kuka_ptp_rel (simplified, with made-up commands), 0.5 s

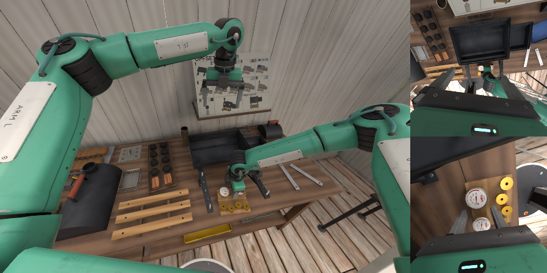R joints 97 23 -127 111 -96 55 -16, 477 -88 49, -1 0 -100, -97 -23 1, 56. L joints 113 13 -93 77 -68 97 -115, 612 -4 431, 0 0 -100, 0 -100 0, 110. Torso joints 637. Base. Head 6 41. Camera 140 8 676, 75 8 -66, 10 -99 0

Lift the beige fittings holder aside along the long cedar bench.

R: PTP_REL {A1 -3.37, A2 0.20, A3 0.62, A4 -1.54, A5 -2.79, A6 0.25, A7 0.19}
L: PTP_REL {A1 0.07, A2 -0.02, A3 0.03, A4 -0.04, A5 0.05, A6 0.07, A7 -0.01}
SET_torso({t1 -0.8})
